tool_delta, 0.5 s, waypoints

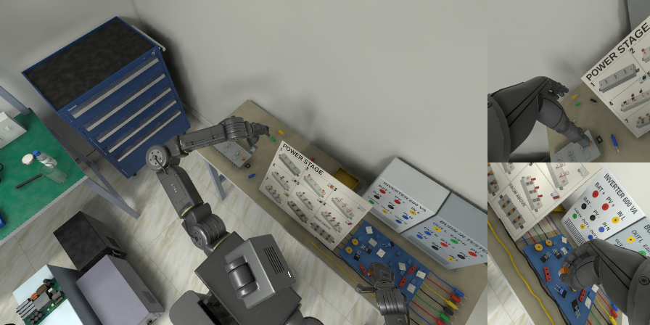R 395 1079 101, 0 100 0, 42 0 91, 7, tips 13 30 104, 20 50 105, 5 49 105, -9 35 47, -18 35 43. L 2 898 569, 0 100 0, -71 0 -71, 81, tips 13 10 103, 18 -89 104, 3 -90 105, -11 -90 102, -24 -88 86. Base. Camera 1211, -6 88 47, 100 7 0

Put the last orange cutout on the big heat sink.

R500500500500500499493t503519492i498489496m500490495r500500500l501499501 L500500500500500500500 B494618482
